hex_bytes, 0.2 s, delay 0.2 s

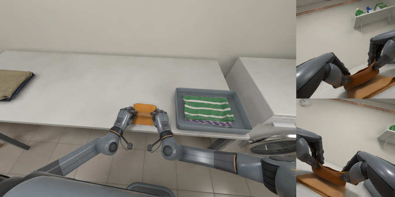R 28 614 373, -33 59 73, 5 -76 64, 0, tips 16 38 125, 24 51 125, 6 50 126, -13 47 121. L -74 612 382, 43 60 68, -6 77 -64, 0, tips 16 -36 124, 24 -51 125, 6 -50 125, -13 -47 121. Base. Head 9 52. Camera 1466, 0 78 62, 100 0 0

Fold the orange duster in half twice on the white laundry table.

8067B77E87A87FB7D6FFF80080080080080080080080080080080080080C8487EA86D80383BFFF800800800800800800800800800800800800800800800800800
